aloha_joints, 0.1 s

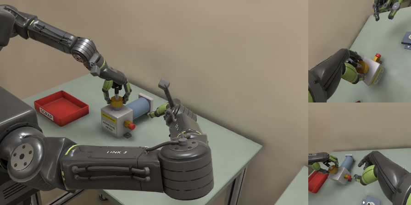R joints -51 115 41 114 -48 11 -148, 493 -162 170, -1 82 -57, 100 1 0, 17, tips 15 24 124, 15 69 125, 6 44 74, -10 40 66, -21 39 60. L joints 114 29 -109 106 78 -53 54, 499 27 131, 1 2 -100, -86 51 0, 37, tips 14 -21 124, 25 -73 126, 6 -72 125, -10 -42 57, -22 -41 51. Torso joints 363. Base. Camera -224 -738 755, 66 54 -51, 65 -76 5
[1.995, 0.508, -1.909, 1.853, 1.364, -0.929, 0.934, 0.38, 0.014, -0.021, 0.124, 0.025, -0.073, 0.126, 0.006, -0.072, 0.125, -0.010, -0.042, 0.057, -0.022, -0.041, 0.051, -0.883, 2.014, 0.717, 1.994, -0.832, 0.200, -2.577, 0.18, 0.015, 0.024, 0.124, 0.015, 0.069, 0.125, 0.006, 0.044, 0.074, -0.010, 0.040, 0.066, -0.021, 0.039, 0.060, 0.363, 0.000, 0.000, 0.000]

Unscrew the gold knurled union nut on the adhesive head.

[1.985, 0.408, -1.872, 1.858, 1.250, -1.207, 1.415, 0.23, 0.018, -0.048, 0.116, 0.022, -0.057, 0.122, 0.006, -0.060, 0.121, -0.010, -0.042, 0.056, -0.021, -0.041, 0.051, -0.883, 2.014, 0.718, 1.992, -0.831, 0.202, -2.578, 0.18, 0.015, 0.025, 0.124, 0.015, 0.069, 0.125, 0.006, 0.043, 0.074, -0.010, 0.040, 0.066, -0.021, 0.039, 0.060, 0.363, 0.000, 0.000, 0.000]
